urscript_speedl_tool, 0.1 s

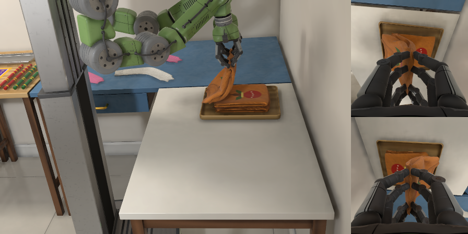R 148 579 1452, 12 99 3, -99 12 9, 0, tips 18 -7 145, 18 10 146, -18 11 146, -18 -7 146. L 159 578 1562, 12 99 -6, 99 -12 -8, 2, tips 19 13 146, 18 -5 147, -18 -8 147, -18 9 145. Base. Camera 1562, -4 48 88, 100 9 0

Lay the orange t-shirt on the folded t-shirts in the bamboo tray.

speedl(in_tool([0.003, -0.051, 0.060, -0.09, -0.02, 0.00]), a=5) # right
rq_move(255) # right
set_thumb([0.000, 0.000, 0.000]) # right
set_index([0.000, 0.000, 0.000]) # right
set_middle([0.000, 0.000, 0.000]) # right
set_ring([0.000, 0.000, 0.000]) # right
speedl(in_tool([0.005, 0.053, 0.061, 0.08, -0.03, 0.02]), a=5) # left
rq_move(255) # left
set_thumb([0.000, 0.000, 0.000]) # left
set_index([0.000, 0.000, 0.000]) # left
set_middle([0.000, 0.000, 0.000]) # left
set_ring([0.000, 0.000, 0.000]) # left
set_base([0.000, 0.000, 0.00])
